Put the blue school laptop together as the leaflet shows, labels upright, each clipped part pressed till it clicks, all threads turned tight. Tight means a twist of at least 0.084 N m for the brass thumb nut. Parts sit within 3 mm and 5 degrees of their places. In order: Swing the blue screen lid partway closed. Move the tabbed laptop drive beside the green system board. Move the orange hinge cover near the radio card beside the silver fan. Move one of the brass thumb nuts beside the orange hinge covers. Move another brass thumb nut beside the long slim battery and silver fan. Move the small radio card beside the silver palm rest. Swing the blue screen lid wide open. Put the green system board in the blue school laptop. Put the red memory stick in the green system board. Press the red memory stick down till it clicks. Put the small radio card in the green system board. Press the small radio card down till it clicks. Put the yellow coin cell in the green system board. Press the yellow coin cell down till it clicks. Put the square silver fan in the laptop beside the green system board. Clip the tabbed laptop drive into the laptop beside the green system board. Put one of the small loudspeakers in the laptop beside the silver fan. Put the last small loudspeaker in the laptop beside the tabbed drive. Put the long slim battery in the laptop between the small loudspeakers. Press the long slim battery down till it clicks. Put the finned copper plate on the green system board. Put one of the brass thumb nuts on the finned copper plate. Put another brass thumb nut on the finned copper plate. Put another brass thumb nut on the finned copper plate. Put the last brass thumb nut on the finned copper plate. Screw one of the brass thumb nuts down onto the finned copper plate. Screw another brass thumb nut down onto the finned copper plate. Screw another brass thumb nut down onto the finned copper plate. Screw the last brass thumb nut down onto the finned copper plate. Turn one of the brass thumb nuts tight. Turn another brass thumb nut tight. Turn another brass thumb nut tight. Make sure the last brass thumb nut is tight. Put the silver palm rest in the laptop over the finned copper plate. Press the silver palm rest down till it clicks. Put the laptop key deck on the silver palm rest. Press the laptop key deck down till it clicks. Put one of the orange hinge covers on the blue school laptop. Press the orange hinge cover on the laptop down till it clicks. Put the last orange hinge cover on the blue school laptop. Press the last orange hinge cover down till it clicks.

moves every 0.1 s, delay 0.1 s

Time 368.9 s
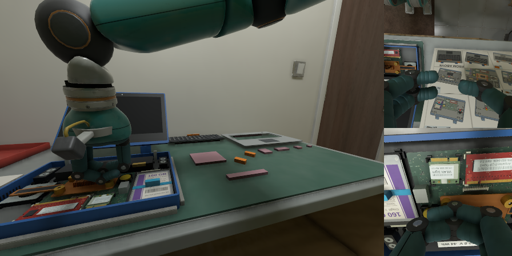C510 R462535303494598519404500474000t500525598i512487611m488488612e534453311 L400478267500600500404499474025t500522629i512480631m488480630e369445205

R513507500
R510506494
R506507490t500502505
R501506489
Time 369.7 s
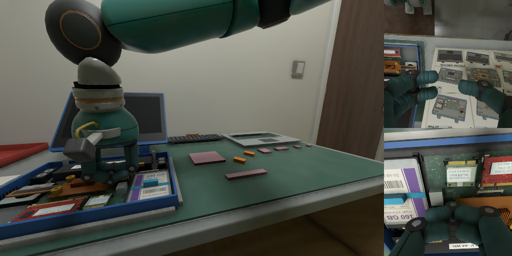C510 R466536301495598519403500474000t500524598i512486610m488488612e535452311 L400478267499600500404499474025t500522629i512480631m488480630e368445205

R489506506t500503505m500491486
R491506509
R502507508
R507507507
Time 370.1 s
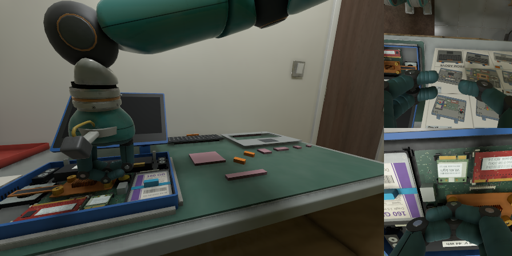C510 R464536303494598519404500473000t500524598i512487612m488489613e535453311 L400478267499600500404499474025t500522629i512480631m488480630e368445205

R508508505t500502503
R509508501t500501502m500490486
R508508497
R505508493t500501503
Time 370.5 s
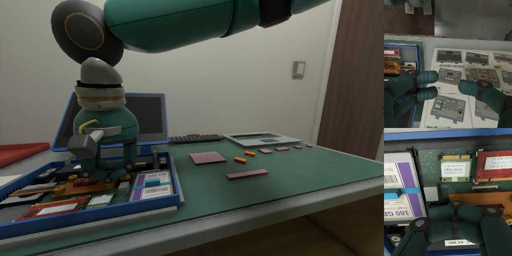C510 R465535303494598519404499474000t500525598i512488612m488489613e536452311 L400478267500600500404500474025t500522629i512480631m488480630e369445205

R500508493t500502504m500491486
R495507494t500502505m500491486
R493507497t500503506
R492507502t500503507
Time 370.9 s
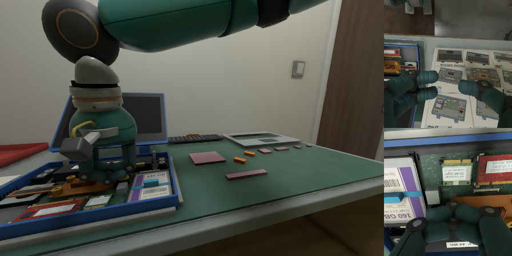C510 R464536301495598519403500474000t500525598i512486610m488488612e534453311 L400478267499600500404499474025t500522629i512480631m488480630e368445205

R495506507t500503506m500491486
R499507510t500503504m500491486
R504507510t500502503
R509507507
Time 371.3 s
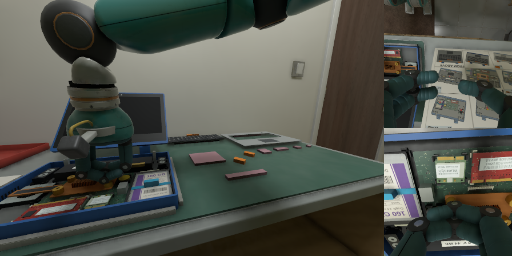C510 R463535303494598519404500473000t500525598i512487612m488489613e534453311 L400478267499600500404499474025t500522629i512480631m488480630e368445205

R511508503t500502504
R511507498e504498501
R509507497t500502505
Rt500503506
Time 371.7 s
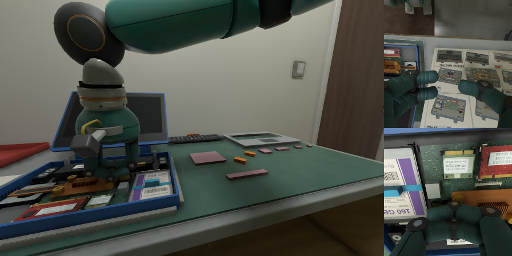C510 R466535303495598519403500474000t500525598i512487611m488488612e537452312 L400478267499600500404499474025t500522629i512480631m488480630e368445206

Rt500503507
hold
R501504498t500502504
R500499498t500502503
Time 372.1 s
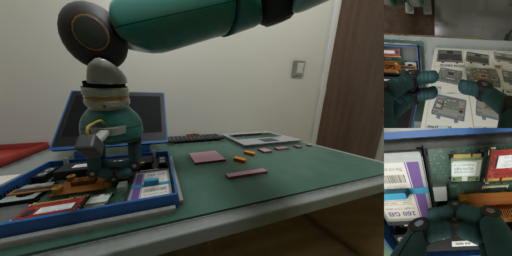C510 R467535303495598519403500474000t500525599i512488612m488489613e537452312 L400478267499600500404499474025t500522629i512480631m488480630e368445205

R499492500
R497490511t500502504
R495493521
R496499521t500502505
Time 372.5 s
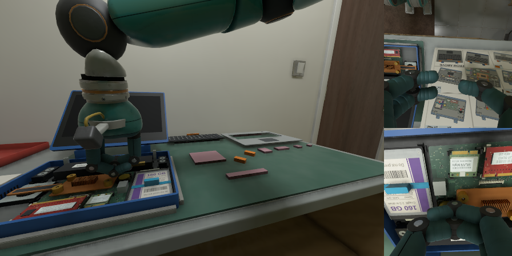C510 R466532306495598520404500474000t500525598i512487612m488488612e537451312 L400478267499600500404499474025t500522629i512480631m488480630e368445206

R497501515t500503506
R498501508
hold
Rt500502503
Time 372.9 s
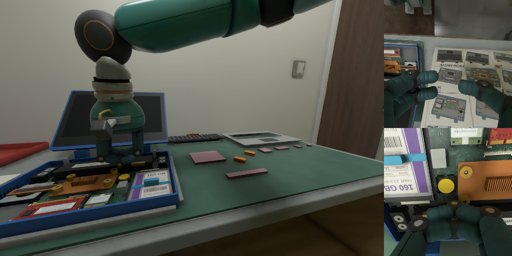C510 R465532312495598519404500474000t500526599i512488612m488489613e537452312 L400478267499600500404499474025t500522629i512480631m488480630e368445205

Rt500501503
R500501500
R499503499m500491486
R499506498t500502504m500491486
R500507499
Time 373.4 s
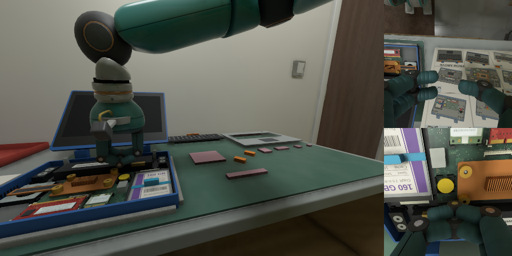C510 R464533311495598520404500474000t500525598i512487612m488489612e537453312 L400478267499600500404499474025t500522629i512480631m488480630e368445205

R500506499t500502505
R499504496500499501500t500502506
R497503492t500503506e495497498
R494503492t500503506e492497497
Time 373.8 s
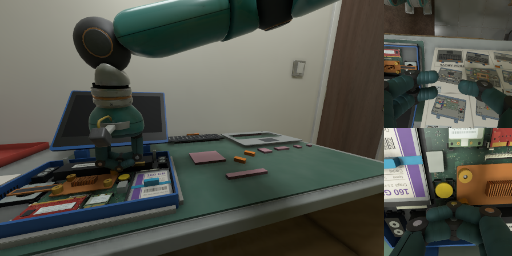C510 R464535310494598520404500473000t500525598i512487611m488488612e537452312 L400478267499600500404499474025t500522629i512480631m488480630e368445205

R490503495t500502504m500491486e488503497
R488503501
R489503507
R494503513
